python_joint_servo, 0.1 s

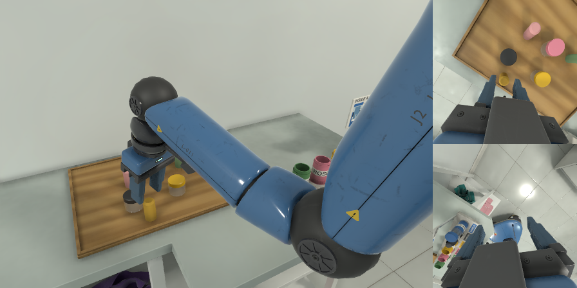R joints 0 38 77 0 -115 10, 637 -213 205, 0 0 -100, -17 -99 0, 94. L joints 53 7 102 -1 -95 4, 350 575 87, 14 21 -97, 84 -54 0, 39. Torso joints 764. Base. Camera -103 397 475, 86 6 -51, 8 -100 1
right.servo_j([-0.004, 0.667, 1.346, 0.000, -2.012, 0.175])
right.gripper.move(0.094)
left.servo_j([0.918, 0.123, 1.786, -0.020, -1.655, 0.078])
left.gripper.move(0.039)
torso.move(0.764)
base.move(0.000, 0.000, 0.000)

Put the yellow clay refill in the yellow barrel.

left.servo_j([0.917, 0.120, 1.772, -0.020, -1.639, 0.079])
